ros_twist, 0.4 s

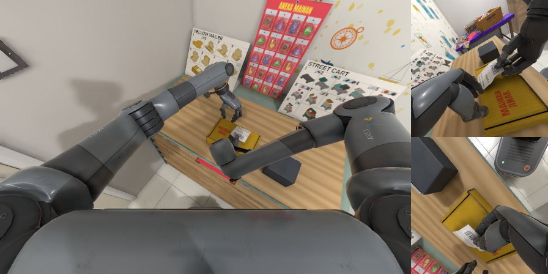R 452 -145 122, 88 -42 -24, -24 5 -97, 0, tips 17 39 123, 24 52 124, 6 51 124, -13 47 121. L 566 -117 134, -10 4 -99, 36 93 0, 29, tips 17 -24 124, 26 -69 125, 6 -70 125, -15 -70 121. Base. Head 0 58. Camera 119 0 666, 53 0 -85, 0 -100 0

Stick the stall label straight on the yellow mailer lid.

right_twist: {linear: {x: 0.000, y: 0.000, z: 0.000}, angular: {x: 0.00, y: 0.00, z: 0.00}}
right_gripper: {position: 0.000}
right_thumb: {thumb_x: 0.000, thumb_y: 0.000, thumb_z: 0.000}
right_index: {index_x: 0.000, index_y: 0.000, index_z: 0.000}
right_middle: {middle_x: 0.000, middle_y: 0.000, middle_z: 0.000}
right_ring: {ring_x: 0.000, ring_y: 0.000, ring_z: 0.000}
left_twist: {linear: {x: -0.074, y: -0.113, z: -0.003}, angular: {x: 0.00, y: 0.00, z: 0.00}}
left_gripper: {position: 0.029}
left_thumb: {thumb_x: 0.000, thumb_y: 0.000, thumb_z: 0.000}
left_index: {index_x: 0.000, index_y: 0.000, index_z: 0.000}
left_middle: {middle_x: 0.000, middle_y: 0.000, middle_z: 0.000}
left_ring: {ring_x: 0.000, ring_y: 0.000, ring_z: 0.000}
cmd_vel: {linear: {x: 0.000, y: 0.000}, angular: {z: 0.000}}
head: {pan: 0.00, tilt: 0.00}
